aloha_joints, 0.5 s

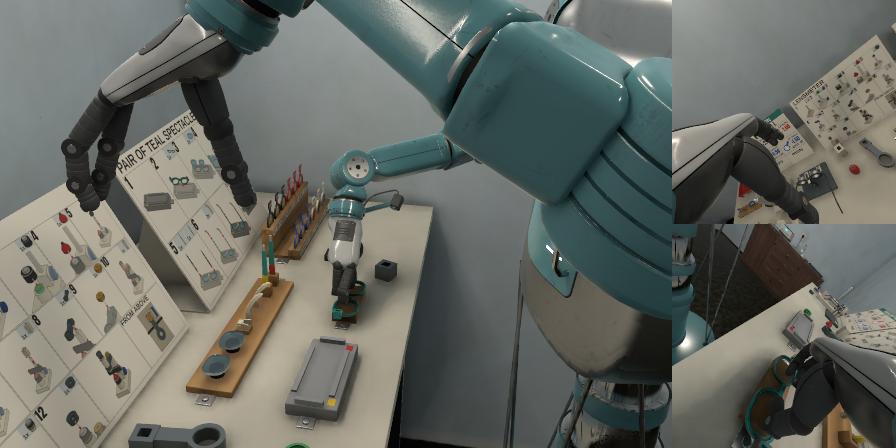R joints 20 43 -32 94 76 -65 -63, 395 -226 781, 0 0 -100, 17 98 0, 22, tips 17 21 106, 17 73 107, 6 44 75. L joints 97 58 -67 105 71 -88 44, 529 294 1177, 0 0 -100, -100 0 0, 96, tips 15 12 123, 21 -106 124, 4 -106 125. Torso joints 341. Base. Camera 383 766 1361, 3 -91 -41, -100 -4 1
[1.701, 1.012, -1.162, 1.838, 1.235, -1.532, 0.767, 1.00, 0.015, 0.012, 0.123, 0.021, -0.106, 0.124, 0.004, -0.106, 0.125, 0.345, 0.749, -0.555, 1.645, 1.335, -1.132, -1.100, 0.23, 0.017, 0.021, 0.106, 0.017, 0.073, 0.107, 0.006, 0.044, 0.075, 0.341, 0.000, 0.000, 0.000]

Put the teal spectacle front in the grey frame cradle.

[1.701, 1.010, -1.163, 1.835, 1.235, -1.531, 0.767, 1.00, 0.015, 0.012, 0.123, 0.021, -0.106, 0.124, 0.004, -0.106, 0.125, 0.343, 0.730, -0.563, 1.605, 1.332, -1.117, -1.131, 0.23, 0.016, 0.020, 0.107, 0.016, 0.072, 0.107, 0.006, 0.044, 0.075, 0.341, 0.000, 0.000, 0.000]
